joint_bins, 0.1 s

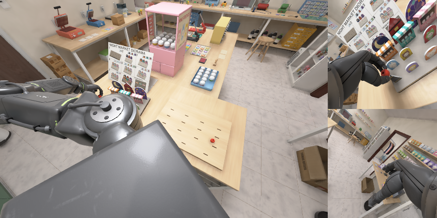R joints 11 103 15 123 78 -57 44, 479 -349 1313, 39 0 -92, 92 0 39, 81, tips 13 -10 103, 18 89 104, 3 90 105, -11 90 102, -24 88 86. L joints 90 138 -124 72 142 -30 -64, 3 730 931, 0 3 -100, -81 -59 -2, 17, tips 12 -23 104, 20 -52 105, 6 -53 106, -8 -36 47, -18 -35 43. Torso joints 813. Base. Head 57 54. Camera 90 63 1474, 32 50 -80, 84 -55 0

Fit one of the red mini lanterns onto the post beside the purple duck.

128 128 128 128 128 128 128 255 128 128 128 128 128 128 128 128 128 128 128 128 128 128 128 130 128 127 127 128 128 127 8 128 128 128 128 128 128 128 128 128 128 128 128 128 128 128 128 128 128 128 128 128
